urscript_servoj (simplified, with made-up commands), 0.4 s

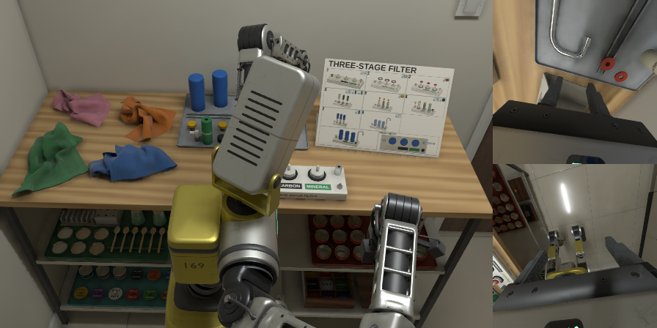R joints 132 44 -94 117 -52 98 -105, 309 -144 1112, 0 0 -100, 0 -100 0, 110. L joints -1 136 -62 91 -13 45 123, 229 638 947, 17 1 -99, -6 100 0, 46. Torso joints 364. Base. Camera 43 -676 1938, 0 72 -69, 100 1 1
right: servoj([2.2999, 0.7650, -1.6431, 2.0472, -0.9016, 1.7101, -1.8298])
right: rq_move(0)
left: servoj([-0.0108, 2.3729, -1.0858, 1.5820, -0.2291, 0.7920, 2.1399])
left: rq_move(149)
set_torso([0.364])
set_base([0.000, 0.000, 0.0000])

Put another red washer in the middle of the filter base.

left: servoj([-0.1470, 2.0204, -0.9721, 0.9609, -0.2640, 1.0514, 2.0166])
